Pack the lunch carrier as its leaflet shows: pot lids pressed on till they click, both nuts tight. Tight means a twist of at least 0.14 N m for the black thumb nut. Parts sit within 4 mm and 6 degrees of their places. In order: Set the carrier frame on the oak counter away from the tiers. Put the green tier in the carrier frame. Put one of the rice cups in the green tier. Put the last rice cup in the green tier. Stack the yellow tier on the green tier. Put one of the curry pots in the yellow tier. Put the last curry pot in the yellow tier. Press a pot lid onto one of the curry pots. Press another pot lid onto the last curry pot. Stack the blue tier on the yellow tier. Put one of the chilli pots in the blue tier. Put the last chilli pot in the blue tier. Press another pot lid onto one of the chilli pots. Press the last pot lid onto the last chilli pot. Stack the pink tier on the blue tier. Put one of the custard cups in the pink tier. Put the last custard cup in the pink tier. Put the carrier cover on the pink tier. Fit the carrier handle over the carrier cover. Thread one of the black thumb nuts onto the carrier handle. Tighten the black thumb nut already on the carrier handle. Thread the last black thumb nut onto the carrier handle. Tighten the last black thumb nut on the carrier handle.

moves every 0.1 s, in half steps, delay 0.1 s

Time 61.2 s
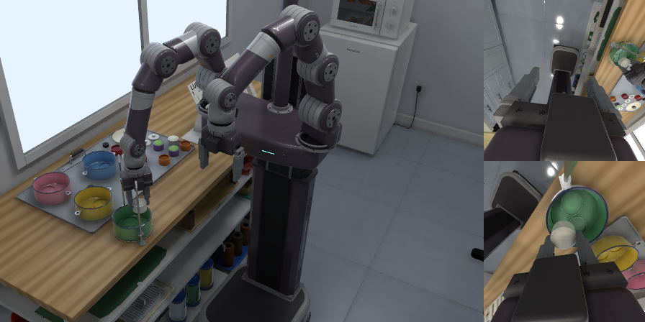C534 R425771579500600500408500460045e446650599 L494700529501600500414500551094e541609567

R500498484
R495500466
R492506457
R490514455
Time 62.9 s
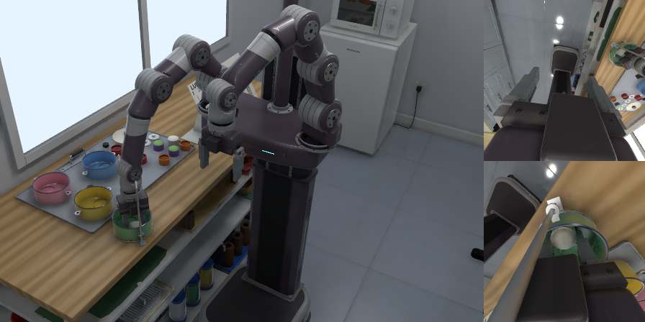C534 R422788569500600500408500460045e443667590 L494700529501600500414500551094e542609567

hold
hold
R502486501
R502466501
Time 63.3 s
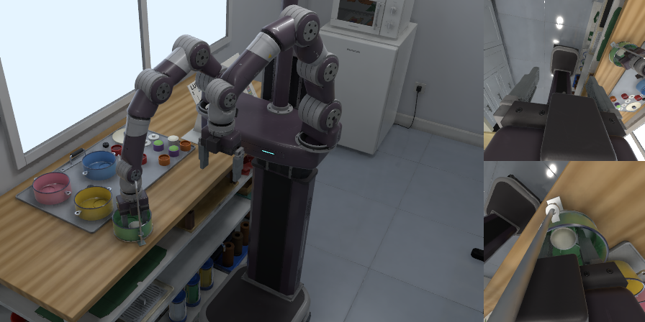C534 R422788569500600500408500460052e443667590 L494700529501600500414500551094e542609567

R503446503
R505434509
R509442531
R517466560
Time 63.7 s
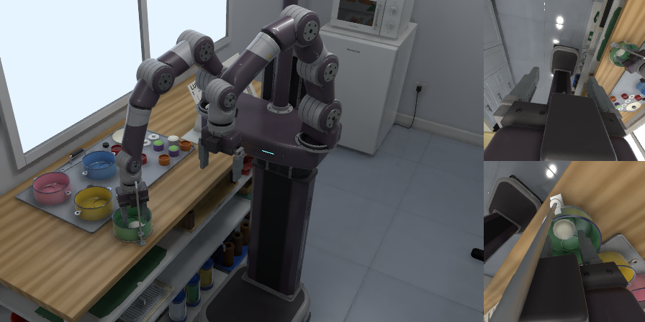C534 R423778570500600500408500460052e445658592 L494700529501600500414500551094e542609567

R524488587
R532496605
R537498618
R539500624
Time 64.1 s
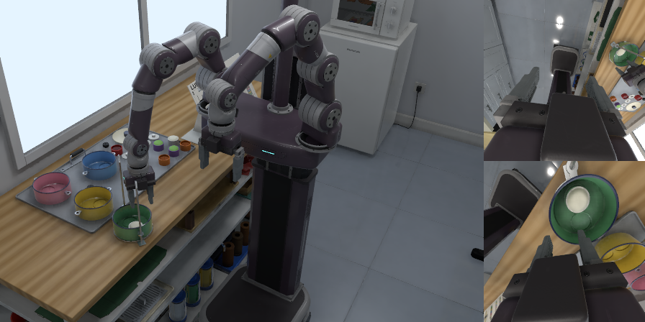C534 R427774586500600499408500460052e446650602 L494700529501600501414500551094e541609567

R539500626e507490577 Le500498500
R541500626502502499500e513494584
R540502628e478492577 Le500498500
R538502629e454494579
